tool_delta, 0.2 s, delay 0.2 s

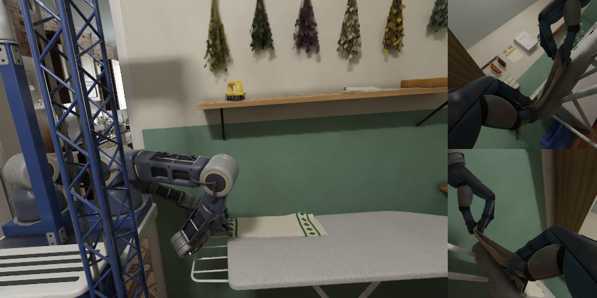R -39 560 906, 52 67 53, 46 -75 48, 0, tips 12 29 105, 16 41 105, 4 42 106, -10 38 103. L -36 583 1019, 65 67 -37, -59 74 33, 0, tips 14 -32 105, 22 -42 106, 3 -40 105, -10 -38 102. Camera 1470, -2 24 97, 100 7 0

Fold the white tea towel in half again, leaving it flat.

R487509485504503498500t503519493i500490496m500494496r500500500 L509478492498499500500t500482493i495510496m500504498r500500500
